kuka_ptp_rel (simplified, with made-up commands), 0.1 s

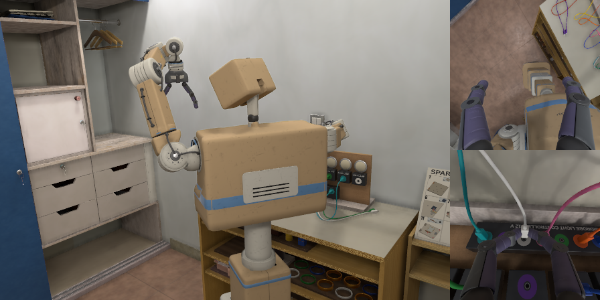R joints 87 49 -113 81 -64 -31 89, 474 -518 79, 30 -45 -84, 83 56 0, 7, tips 0 -13 146, 0 11 146. L joints 162 13 -147 66 78 115 13, 333 197 588, 15 -1 -99, 0 -100 1, 126, tips 0 75 146, 0 -74 147. Torso joints 585. Base. Camera -1090 443 741, 93 -28 -23, -30 -95 -5

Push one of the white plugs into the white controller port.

R: PTP_REL {A1 -0.01, A2 0.06, A3 -0.01, A4 -0.82, A5 0.50, A6 0.37, A7 -0.93}
R: GRIP(0.0)
